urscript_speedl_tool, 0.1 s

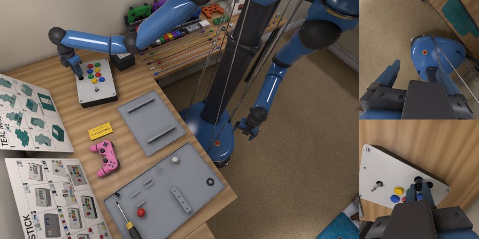R -473 850 722, 0 100 0, -85 1 53, 17. L 444 1012 467, 0 100 0, -89 0 45, 94. Base. Camera 1734, 7 88 47, 100 -8 0

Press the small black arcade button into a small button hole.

speedl(in_tool([-0.004, 0.002, 0.011, 0.00, 0.00, 0.00]), a=5) # right
rq_move(229) # right
speedl(in_tool([0.000, 0.000, 0.000, 0.00, 0.00, 0.00]), a=5) # left
rq_move(0) # left
set_base([0.000, 0.000, 0.00])
